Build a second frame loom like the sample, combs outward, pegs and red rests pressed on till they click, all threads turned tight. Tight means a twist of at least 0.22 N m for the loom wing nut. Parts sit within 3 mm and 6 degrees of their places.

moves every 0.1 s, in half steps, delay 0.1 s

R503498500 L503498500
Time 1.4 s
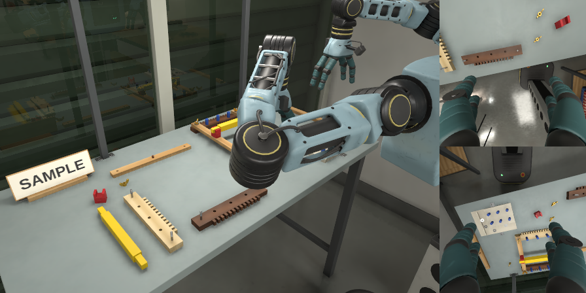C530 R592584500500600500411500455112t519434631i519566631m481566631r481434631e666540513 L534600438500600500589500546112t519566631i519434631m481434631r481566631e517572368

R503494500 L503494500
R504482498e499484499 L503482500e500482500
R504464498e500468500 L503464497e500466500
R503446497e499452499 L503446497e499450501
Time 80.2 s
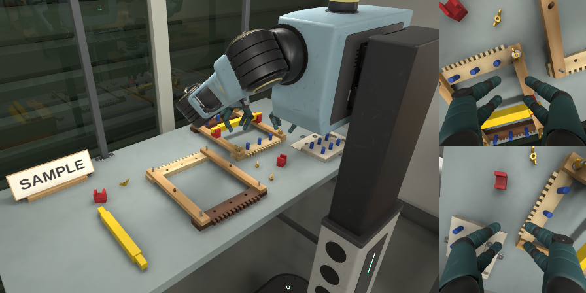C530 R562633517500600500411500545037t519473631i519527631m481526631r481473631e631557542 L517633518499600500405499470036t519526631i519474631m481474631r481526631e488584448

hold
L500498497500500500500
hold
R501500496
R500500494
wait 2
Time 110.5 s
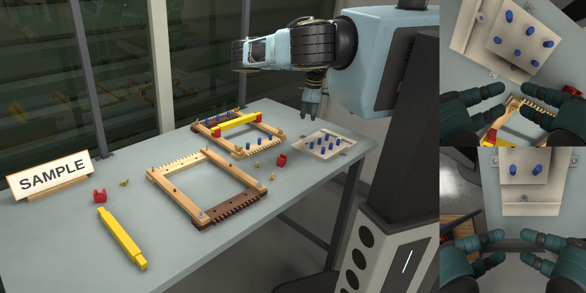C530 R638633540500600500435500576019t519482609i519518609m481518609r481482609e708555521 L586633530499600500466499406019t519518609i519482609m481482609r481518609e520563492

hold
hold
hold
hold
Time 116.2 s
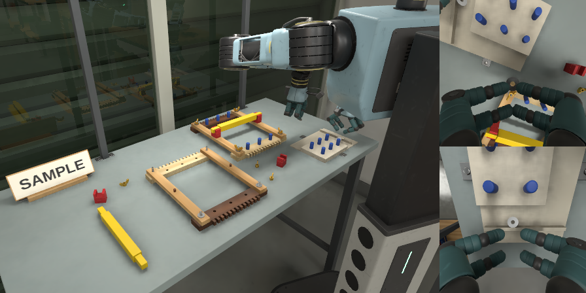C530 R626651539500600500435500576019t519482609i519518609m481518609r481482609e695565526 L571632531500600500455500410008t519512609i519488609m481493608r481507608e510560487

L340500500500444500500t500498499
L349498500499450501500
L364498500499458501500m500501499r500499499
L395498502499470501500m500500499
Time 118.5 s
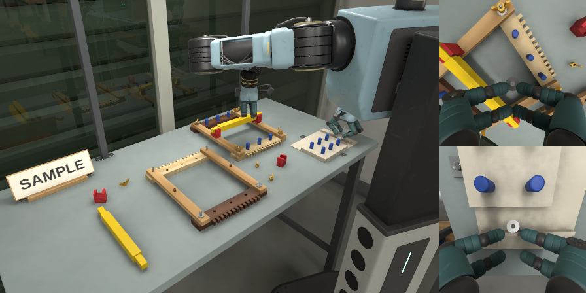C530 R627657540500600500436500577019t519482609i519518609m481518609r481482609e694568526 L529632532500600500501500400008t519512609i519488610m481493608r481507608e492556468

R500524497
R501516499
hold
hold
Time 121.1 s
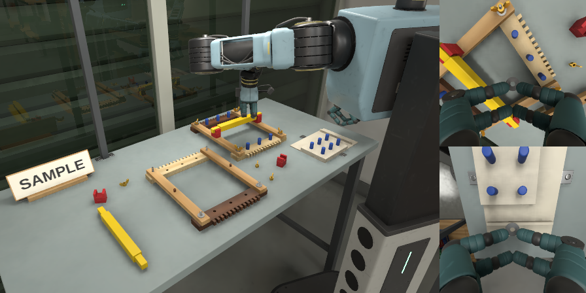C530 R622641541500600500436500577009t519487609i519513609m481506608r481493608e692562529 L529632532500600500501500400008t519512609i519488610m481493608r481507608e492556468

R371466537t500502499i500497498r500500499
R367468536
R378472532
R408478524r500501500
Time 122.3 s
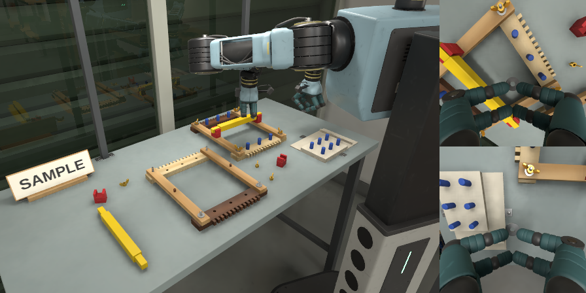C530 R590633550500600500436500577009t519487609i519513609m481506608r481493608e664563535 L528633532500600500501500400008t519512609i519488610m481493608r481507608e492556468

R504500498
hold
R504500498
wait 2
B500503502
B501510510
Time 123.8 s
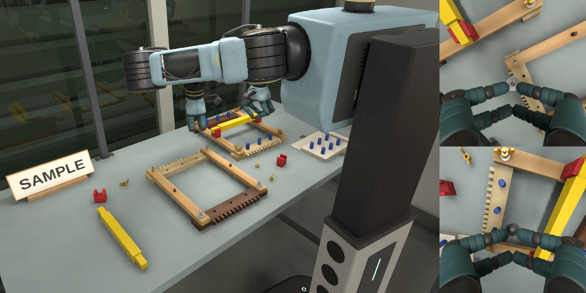C530 R533633532500600500421500561009t519487609i519513609m481506608r481493608e614563535 L476633501500600500523500403008t519512609i519488610m481493608r481507608e458556434

B503554550
B503546544
B503538536
B502527526
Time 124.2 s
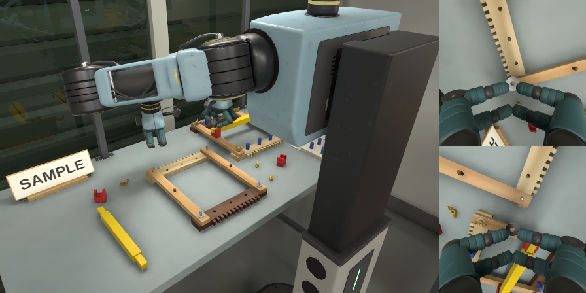C530 R499633514501600500413500549009t519487609i519513609m481506608r481493608e577563528 L447633475500600501536500407008t519512609i519488610m481493608r481507608e438556405

B501515515
hold
hold
hold
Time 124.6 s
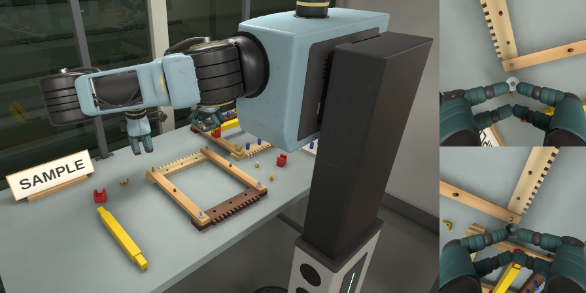C530 R491633508500600500411500546009t519487609i519513609m481506608r481493608e565563524 L441633468500600500540500408008t519512609i519488610m481493608r481507608e433556395

hold
hold
hold
hold
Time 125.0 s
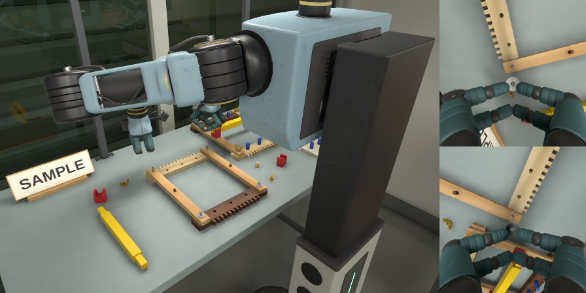C530 R492633509500600500411500546009t519487609i519513609m481506608r481493608e565563524 L441633468500600500540500408008t519512609i519488610m481493608r481507608e433556395

hold
hold
R506514503 L507516504
R507534504 L509536505
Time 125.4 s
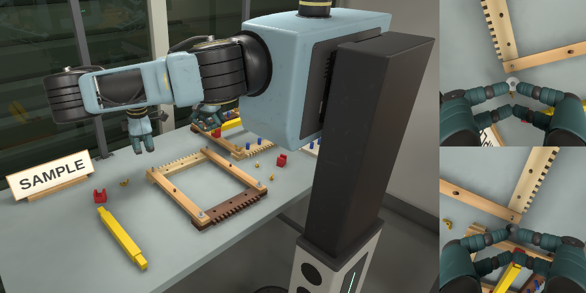C530 R492633509500600500411500546009t519487609i519513609m481506608r481493608e565563524 L441633468500600500540500408008t519512609i519488610m481493608r481507608e433557395

R510560507 L513564507
R510576507 L513578507
R509568505 L512572505
R506550503 L506554503
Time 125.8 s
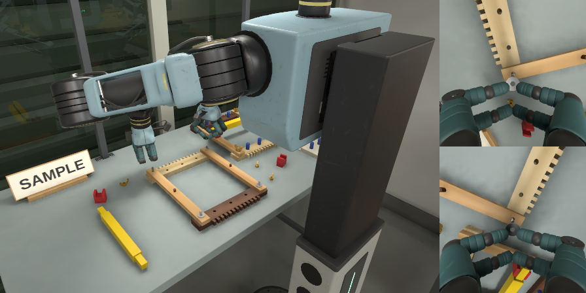C530 R493643510500600500411500546009t519487609i519513609m481506608r481493608e565566523 L443643470500600500540500408008t519512609i519488610m481493608r481507608e434560398

R503526500 L504530498i500504497m500501499
Lm500501500
hold
hold
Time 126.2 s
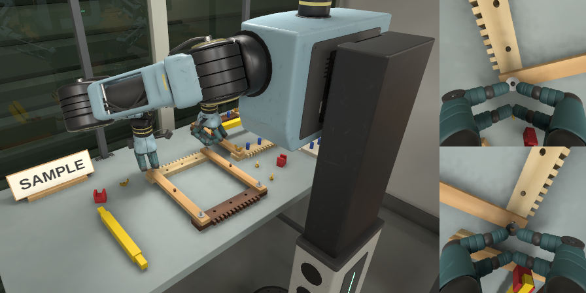C530 R493648510500600500411500546009t519487609i519513609m481506608r481493608e565569522 L443649470500600500540500408008t519512609i519488609m481493608r481507608e436564399

Li500504498
hold
R501500499 L501498499503500497500
R501502499 L501498499504500490500
L500498497509500481500
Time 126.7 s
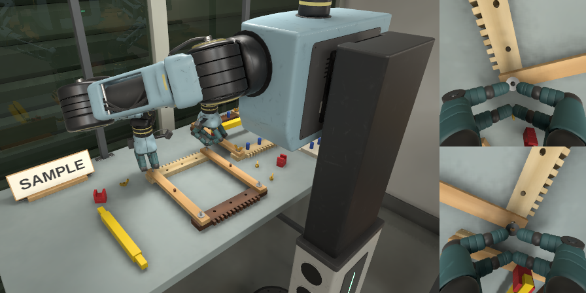C530 R493648510500600500411500546009t519487609i519513609m481506608r481493608e565569522 L443649470500600501540500408008t519512609i519488610m481493608r481507608e436564399

R501502499 L499498499512500473500
L499500499513500468500
L500500497514500464500
L500500497514500467500
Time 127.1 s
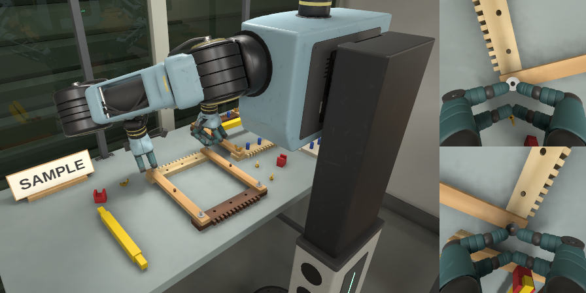C530 R493648510500600500411500546009t519487609i519513609m481506608r481493608e565569521 L443649470514599506540500408008t519512609i519488610m481493608r481507608e435564396

L500498497513500471500
L500498500509500478500
hold
hold
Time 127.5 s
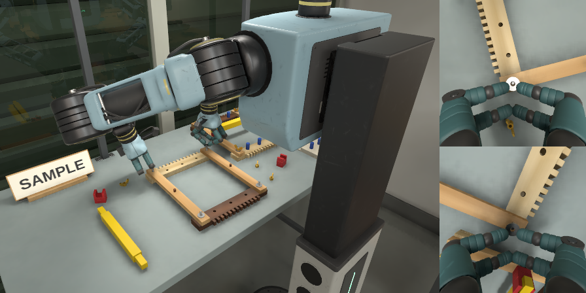C530 R493648510500600500411500546009t519487609i519513609m481506608r481493608e565569521 L443649470532594513540500408008t519512609i519488610m481493608r481507608e436567393

hold
hold
R503498500 L504500498504500493500
L506500500505500488500e519548488
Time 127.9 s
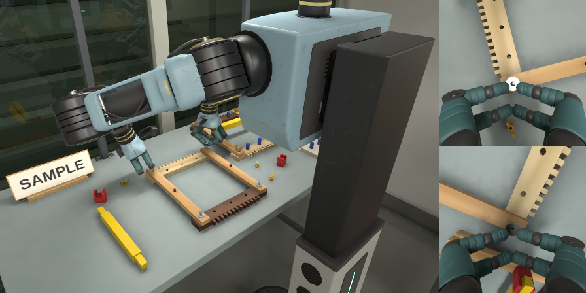C530 R493649510500600500411500546009t519487609i519513609m481506608r481493608e565569521 L443649470533593514540499408008t519512609i519488610m481493608r481507608e436567393

R503502500 L503502497e526560483
R503508500 L501502496503498494500e523552486
R503516500 Le512524492
R503520500
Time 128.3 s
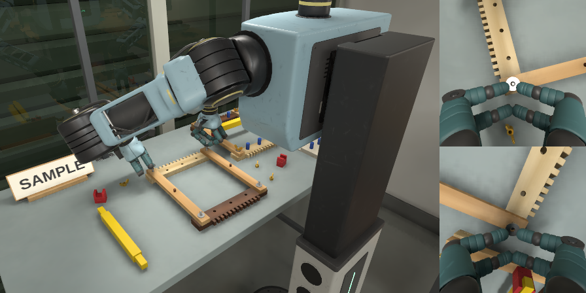C530 R493649510500600500411500546009t519487609i519513609m481506608r481493608e565570521 L444649470538591516540499408008t519512609i519488610m481493608r481507608e439574390

R503516500
hold
R501502499501500501500
hold
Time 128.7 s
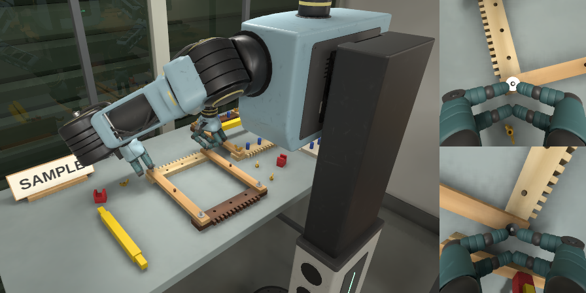C530 R493652511500600500411500546009t519487609i519513609m481506608r481493608e564571521 L444649470539591517540500408008t519512609i519488610m481493608r481507608e439575390

hold
hold
R503502500 L503500497501488499500
R504504498 L504500496503476497500
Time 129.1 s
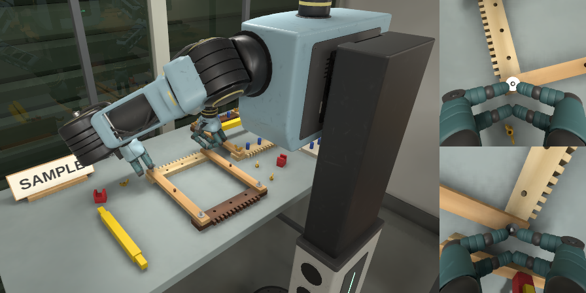C530 R493652511500600501411499546009t519487609i519513609m481506608r481493608e564571521 L444649470538591517541500409008t519512609i519488610m481493608r481507608e439575389

R504506498499500499500 L507500493503464494500
R503506497 L505500491504458493500
L507500493504458493500
L507500493505462494500
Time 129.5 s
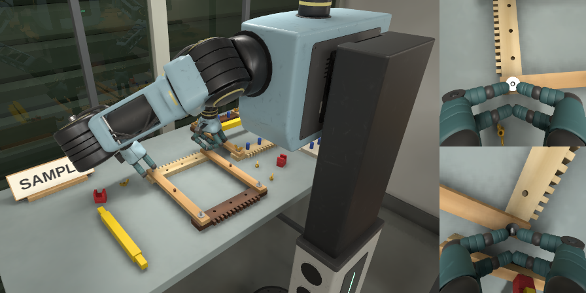C530 R493653510500600500411500546009t519487609i519513609m481506608r481493608e564571520 L444650469537589527561499421008t519512609i519488610m481493608r481507608e439575383

L505500494503474497500
hold
hold
hold
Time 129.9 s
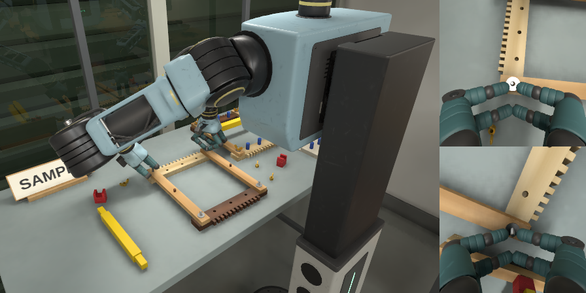C530 R493653510500600500411500546009t519487609i519513609m481506608r481493608e564571520 L445650468534588532569499428008t519512609i519488610m481493608r481507608e439575380

hold
L501500501503500497500
L501502501505500494500
L503504500505500494500
L503506500
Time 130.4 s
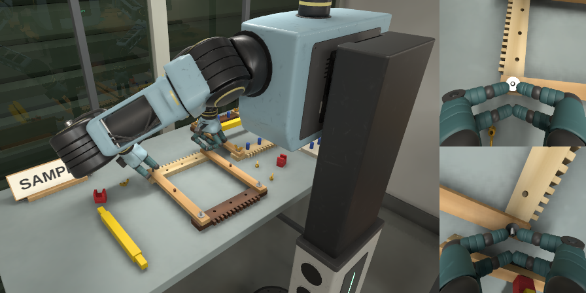C530 R493653510500600500411500546009t519487609i519513609m481506608r481493608e564571520 L445650469536587534569499428008t519512609i519488610m481493608r481507608e440575380

L503510500
L503514500
L503518500
L501518499
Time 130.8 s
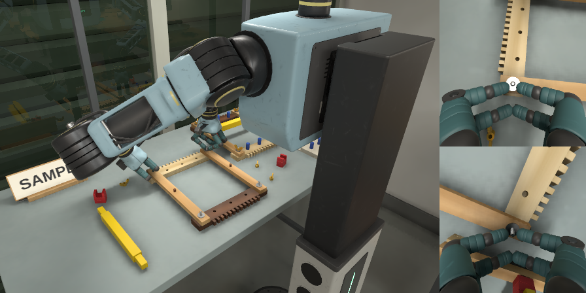C530 R493653510500600500411500546009t519487609i519513609m481506608r481493608e564571520 L445652469537586535569499428008t519512609i519488610m481493608r481507608e440576380

L503514497
L503510500
L503506500
hold
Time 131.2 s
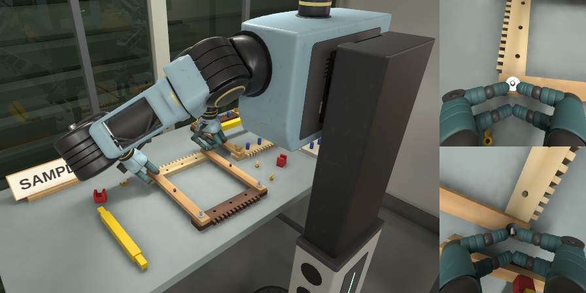C530 R493653510500600500411500546009t519487609i519513609m481506608r481493608e564571520 L445655469537586535569499428008t519512609i519488610m481493608r481507608e441577381

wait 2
Rm500499500 Lt500498499i500503499
Rt500501500i500499500m500499500r500501500 Lt500499500i500501500
Rt500499500i500501500m500501500r500499500 Lt500501500i500499500m500499500r500501500
Rt500496500i500504500m500503500r500496500 Lt500504500i500496500m500496500r500504500
Rt500494500i500505500m500505500r500495500 Lt500506500i500494500m500494500r500506500
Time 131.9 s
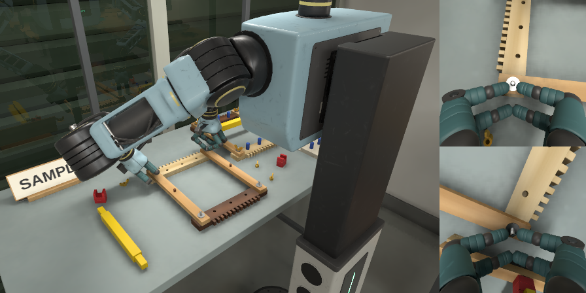C530 R493653510500600500411500546009t519487609i519513610m481507608r481493608e564571520 L445655469537586535569499428008t519512610i519488610m481493608r481507608e441577381

Rt500497500i500503500m500508500r500492500 Lt500506500i500493500m500492500r500508500
Rm500507501 Lt500505500r500507501
Li500496500m500496501
R503496500 L503496500
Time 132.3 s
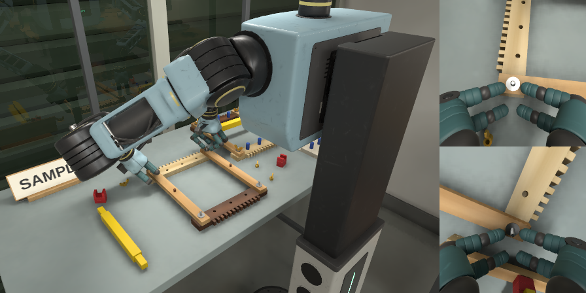C530 R493653510500600500411500546018t519483609i519517610m481514608r481486608e564571520 L445655469537586535569499428020t519518609i519482609m481485608r481514608e441577381

R503482500r500499501 L503484500
R503464500 L503466500t500498499i500503499m500502499r500498499
R503434500m500501500 L501438499499500501500i500505498m500503498r500497498
R504412498 L501418499494496500500t500497500i500503500m500499500r500501500
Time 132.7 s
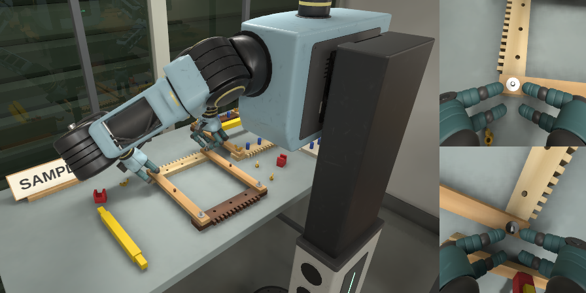C530 R493650510500600500411500546018t519483609i519517610m481516609r481483609e565569522 L445652469537586535569499428021t519519609i519482608m481485609r481516609e440575379

R515404495500498500500 L501420499484478499500t500499500i500501500m500501500r500499500
R532414486500496500500 L499438499474458495500t500499501i500500501m500498501r500502501
R567444472500490500500 L496462499463430487500
R599470455500484500500 L491480498457408482500
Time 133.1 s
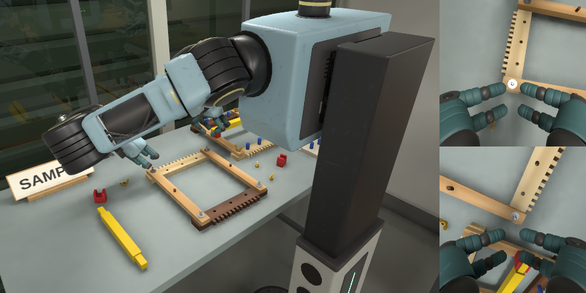C530 R495636509500600500411500545018t519483609i519517610m481516609r481483609e568564525 L444641468534588532577494436017t519517609i519484608m481485608r481515608e438571378

R629490442499476499500 L487488496454394479500
R646498433499472499500 L483490495454386479500
R648500430499472499500 L478490494455384481500
R640500433499474499500 L474488493457382482500
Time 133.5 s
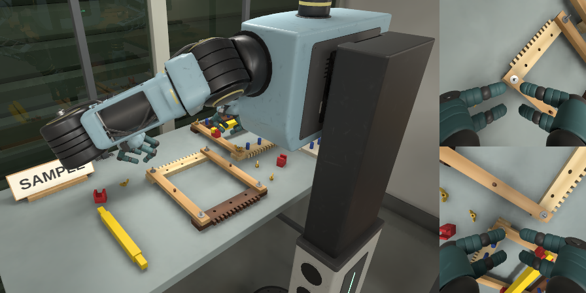C530 R513632501499600501406499534018t519483609i519517610m481517609r481483609e583562529 L442638468527593526596474492017t519517609i519484609m481484609r481516609e437570379

R611502447499482499500 L468488490458380486500
R578502463499488499500 L464486492461380489500
R543502480 L463486490463378490500
L464488492466378493500
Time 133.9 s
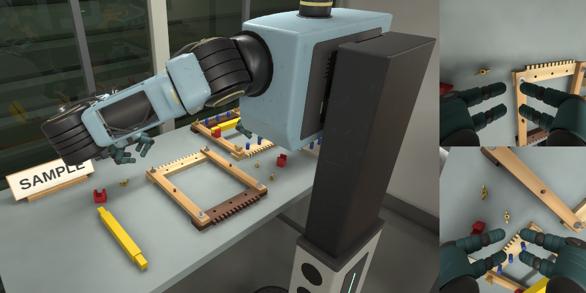C530 R533632492498600501403498522018t519483609i519517610m481517609r481483609e599560529 L436636466520596519574472561017t519517609i519484609m481484609r481516609e437569381

R506502497500498497500 L467488492467376494500
L470488491470376497500
L476488491474376498500
L480490492475376501500
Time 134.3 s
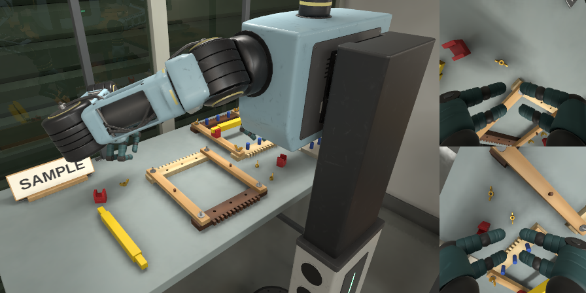C530 R535633491500600500402500521018t519483609i519517610m481517609r481483609e600560529 L430634465513598512512486598017t519517609i519484609m481484609r481516609e436568383

L484492496478380504500
L489494498480386507500
L491496498483408509500
L496496499488434510500
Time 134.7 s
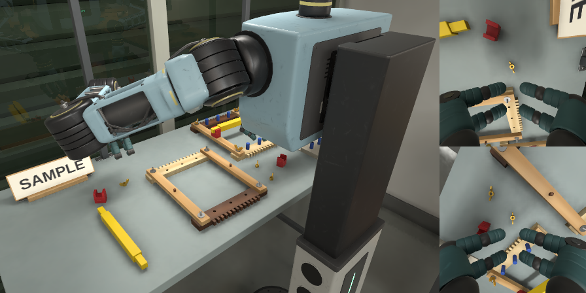C530 R535633491500600500402500521018t519483609i519517610m481517609r481483609e600561529 L427633464505600505445499583017t519517609i519484609m481484609r481516609e436569386

L499498499492464509500
L501498499
hold
hold
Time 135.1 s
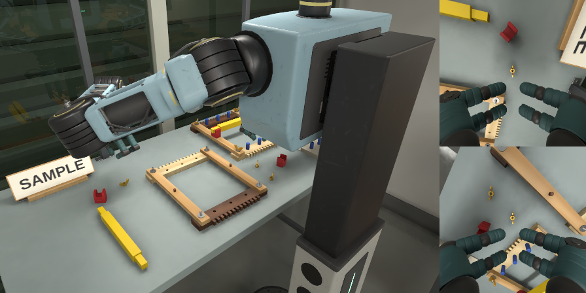C530 R535633491500600500402500521018t519483609i519517610m481517609r481483609e600561529 L426633464500600500423500563017t519517609i519484609m481484609r481516609e437569388

hold
Lt500502502i500498503m500498503r500502503
Lt500512513i500488514m500488514r500512514
Lt500528521i500470522m500470522r500530522
Lt500539519i500458519m500458519r500542519
Lt500536509i500463510m500463510r500537510
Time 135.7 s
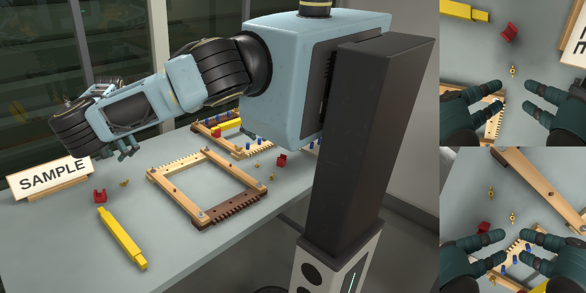C530 R535633491500600500402500521018t519483609i519517610m481517609r481483609e600561529 L426633464499600500423500563040t519529623i519473622m481473622r481528622e437569388

Lt500522501i500478502m500479502r500521502
hold
Lt500503499i500495499m500495499r500505499
hold
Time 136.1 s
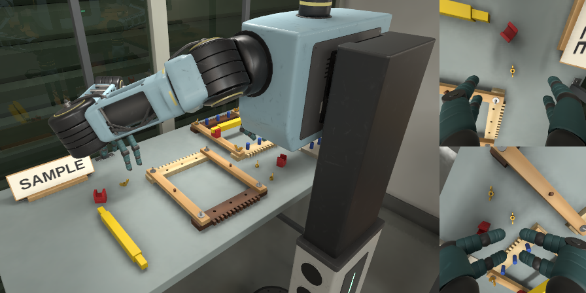C530 R535633491500600500402500521018t519483609i519517610m481517609r481483609e600561529 L426633464499600500423500563111t519565631i519437632m481438632r481562632e437569388

Rt500499502i500502502m500502503r500498502
Rt500489513i500512513m500512513r500488513
Rt500472521i500530522m500530522r500470522
Rt500461519i500542519m500542519r500458519
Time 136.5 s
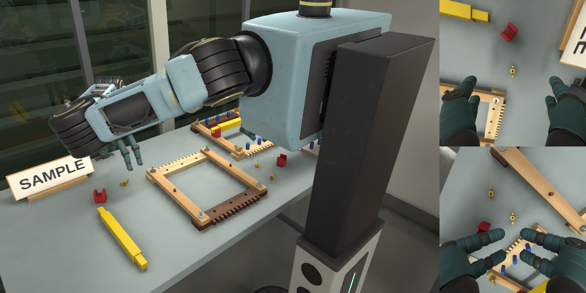C530 R535633491500600500402500521023t519480614i519520613m481520613r481481613e600561529 L426633464499600500423500563112t519566631i519435631m481434631r481566631e437569388

Rt500464509i500537510m500537510r500463510
Rt500478501m500522502
Ri500511499m500511499r500489499
Rt500497499
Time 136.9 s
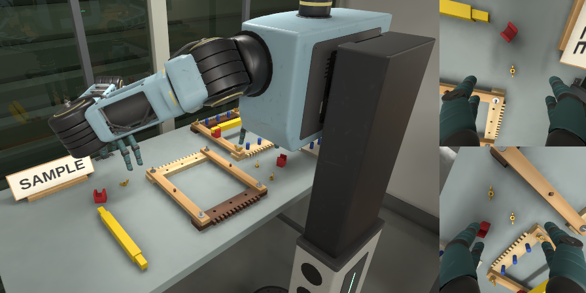C530 R535633491500600500402500521108t519437632i519561632m481561632r481439632e600561529 L426633464499600500423500563112t519566631i519434631m481434631r481566631e437569388

hold
R501504499t500511500i500489500m500488500r500511500 L501504499t500488500i500512500m500512500r500488500
R503516497m500488500 L501516499
R503534497t500511499i500490499m500489499r500511499 L501534499t500489500i500511500m500511500r500488500
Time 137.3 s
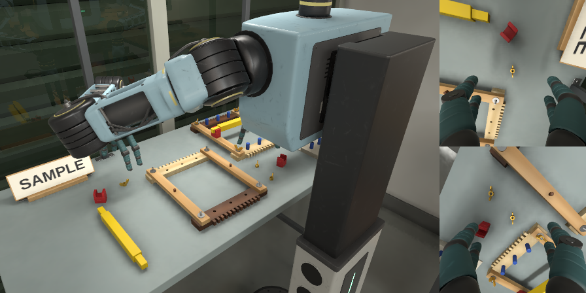C530 R535633491500600500402500521104t519441632i519560632m481560632r481440632e600561529 L426633464499600500423500563103t519559632i519440632m481440632r481560632e437569388

R501556499t500510499i500491499m500490499r500510499 L501556499t500489500i500511500m500510500r500489500
R501562499t500511500i500490500m500489500r500511500 L501564499t500488500i500511500m500511500r500489500
R501554499t500512500i500489500m500488500r500512500 L503556497500500500500t500489500i500511500m500511500r500489500
R501536499t500512500i500489500m500488500r500512500 L503536497t500489500i500511500m500510500r500489500
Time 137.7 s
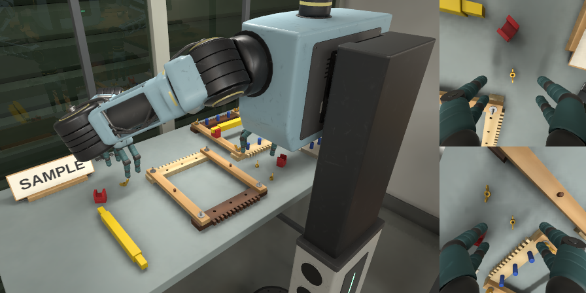C530 R535642491500600500402500521078t519454631i519549631m481547631r481453631e598564528 L426642464500600500423500563076t519545631i519453631m481453632r481547631e438572389

Rt500512500i500489500m500488500r500511500 L503518497t500489500i500511500m500511500r500489500
R503506497t500512500i500489500m500488500r500512500 Lt500488500i500511500m500511500r500489500
Rt500512500i500488500m500488500r500512500 Lt500488500i500512500m500511500r500488500
Rt500512500i500488500m500488500r500512500 Lt500488500i500512500m500512500r500488500
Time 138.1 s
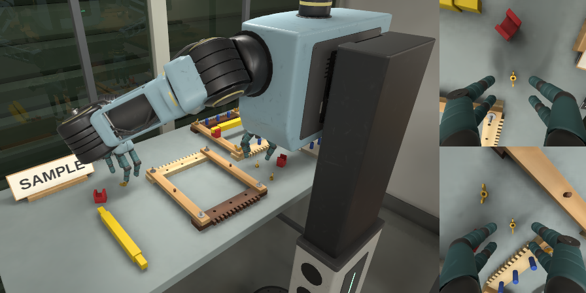C530 R536645491500600500402500521051t519469631i519536631m481533631r481466631e598566527 L426646464500600500423500563050t519531631i519465632m481465632r481534631e439574390

Rt500512500i500488500m500488500r500512500 Lt500487500i500512500m500513500r500488500
Rt500505500i500487500m500488500r500513500 Lt500494499i500513499m500513499r500487499
Rt500505500i500488500m500495500r500506500 Lt500494499i500506499m500507499r500494499
Rt500504500i500494500m500495500r500506500 Lt500497500i500506500m500506500r500494500
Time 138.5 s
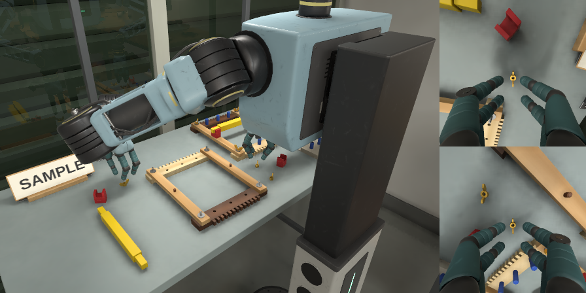C530 R536645491500600500402500521025t519481631i519522632m481520631r481480631e598566527 L426646464500600500423500563023t519519631i519479631m481479631r481520631e439574390

R500498497t500502499i500497499m500497499r500503499 Lt500498500i500503499m500503499r500497499
Rt500505498i500493497m500491497r500509497 Lt500496499i500508498m500508498r500492498
Rt500502499i500496499m500497499r500503499 Lt500498499i500502499m500503499r500498499
Rt500505499i500492498m500494498r500507498 Lt500496498i500506498m500506498r500494498
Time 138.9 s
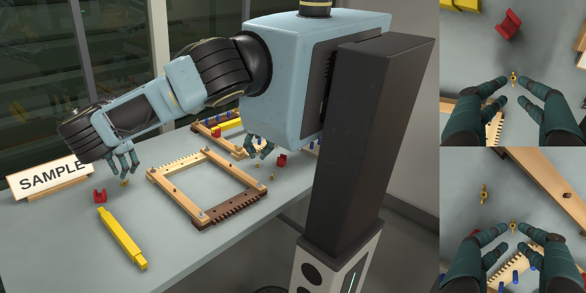C530 R535645491500600500402500521013t519485630i519515630m481514630r481486630e598566527 L426646464500600500423500563013t519515630i519485630m481485630r481515630e439574390

Ri500494498 Lt500500501i500500501m500500501r500500501
Rt500498501i500503501m500503501r500497501 Lt500497500i500505499m500505499r500495499
R503502500m500504502r500495502 L501500499t500496499i500506498m500507498r500494498
R501508501 L501506499t500502501i500497501m500497501r500503501
